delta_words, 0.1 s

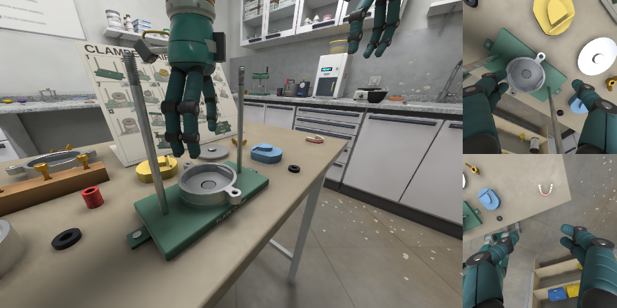R 297 -75 410, 0 100 1, 89 0 45, 67, tips 0 -43 145, 12 41 147, -12 41 147. L -49 73 248, 0 100 0, 17 0 98, 104, tips 0 62 145, 12 -60 147, -12 -60 147. Base. Head -32 24. Camera 176, 0 41 91, 100 0 0

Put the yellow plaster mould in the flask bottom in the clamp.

R right 0 open 1t500499500i500500500m500500500 L left 26 up 3 away 17 cw 21 open 1t500500500i500500500m500500500
